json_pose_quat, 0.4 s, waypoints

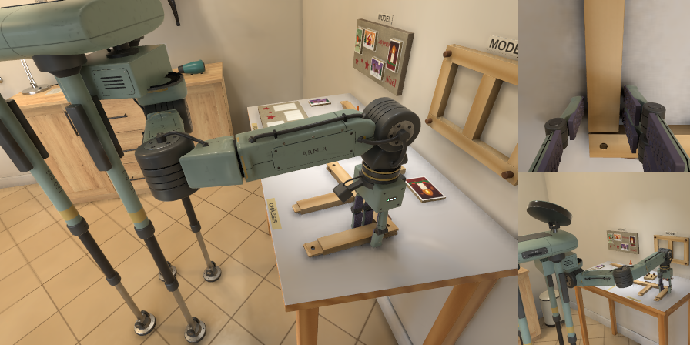R 735 -262 20, 0 0 -100, -36 93 0, 42. Base. Camera 598 -685 478, -16 80 -58, 99 12 -10
{"arm": {"position": [0.735, -0.262, 0.020], "rotation": [0.003, -0.185, 0.983, 0.001], "gripper": 0.042}, "base": [0.000, 0.000, 0.000]}

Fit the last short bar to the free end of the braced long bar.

{"arm": {"position": [0.735, -0.262, 0.026], "rotation": [0.003, -0.184, 0.983, 0.001]}}
